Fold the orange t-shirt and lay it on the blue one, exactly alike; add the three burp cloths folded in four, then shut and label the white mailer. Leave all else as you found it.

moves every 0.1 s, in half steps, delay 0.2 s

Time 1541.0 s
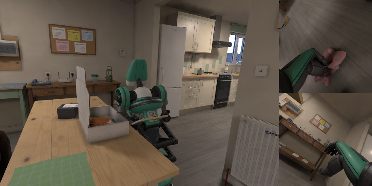C512 R461657678451548573473412539059t515510624i521584626m504584625r488584622l472585609e575652654 L426793579533594506590466529000t514463626i522450625m504451626r487453622l473451610e448657577

Lt505466484i497518492m501511495
Lt506460478i497522489m501513493
Lm502512493
hold
hold
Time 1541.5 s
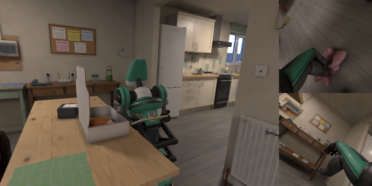C512 R461657678451548573473412539059t515510624i521584626m504584625r488584622l472585609e575652654 L426793579533594506590466529000t514461625i522451625m503453626r487453622l473451610e448657577

Lt506461479i496522489
hold
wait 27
L500496500
L500490500
L498484499
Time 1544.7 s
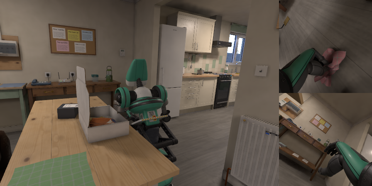C512 R461657678451548573473412539059t515510624i521584626m504584625r488584622l472585609e575652654 L426793579533594506590466528000t515460625i522450626m503452626r487453622l473451610e448657577

L498478499
L500472500
L503466499
L500464500
L498466499
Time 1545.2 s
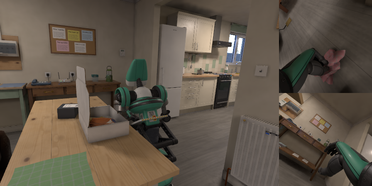C512 R461657678451548573473412539059t515510624i521584626m504584625r488584622l472585609e575652654 L425787579533594506590467529000t515460625i522450626m503452626r487453622l473451610e453655563

L498472499e501484463
L500478500
L500486500
hold
hold
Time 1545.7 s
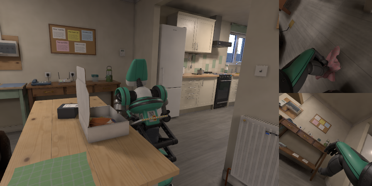C512 R461657678451548573473412539059t515510624i521584626m504584625r488584622l472585609e575652654 L425779579533594506590467529000t515460625i522450626m503452626r487453622l473451610e456650552

hold
hold
hold
hold
hold
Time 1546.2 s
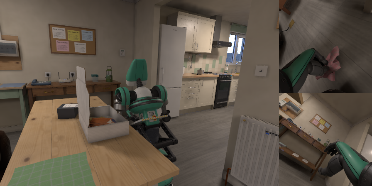C512 R461657678451548573473412539059t515510624i521584626m504584625r488584622l472585609e575652654 L425779579533594506590467529000t515460625i522450626m503452626r487453622l473451610e456650551

B500497500
B500487500
B500473500
B500459500
B500449500
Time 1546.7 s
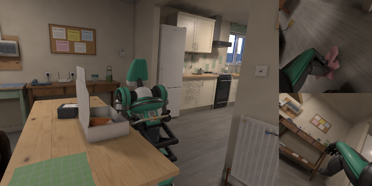C512 R463657680451548573472412539059t515510624i521584626m504584625r488584622l472585609e577652655 L428779580534594506590466528000t515460625i522450626m503452626r487453622l473451610e458650552

B500444500
B500442500
B500445500
B500452500
B500463500
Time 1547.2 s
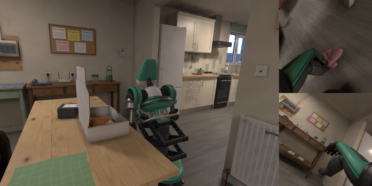C512 R487657692451548573473412539059t515510624i521584626m504584625r488584622l472585609e601652668 L451779593533594506590467528000t515460625i522450626m503452626r487453622l473451610e482650565

B500476500
B500490500
hold
hold
B500499500
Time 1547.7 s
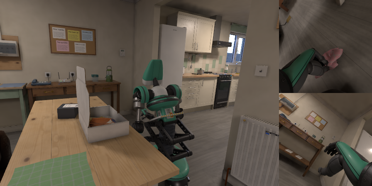C512 R502657701451548573473412539059t515510624i521584626m504584625r488584622l472585609e617652676 L466779601533594506590467529000t515460625i522450626m503452626r487453622l473451610e497650573

hold
L497488501
L492472498
L486456496
L484446500
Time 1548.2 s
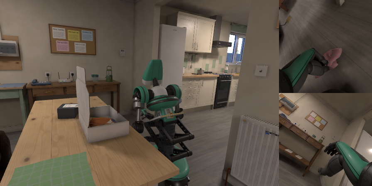C512 R502657701451548573473412539059t515510624i521584626m504584625r488584622l472585609e617652676 L466778601533594506590467529000t515460625i522450626m503452626r487453622l473451610e498650572

L482442503
L481440505
L479438508
L479436511e486472466
L481434516500502500500e485472467
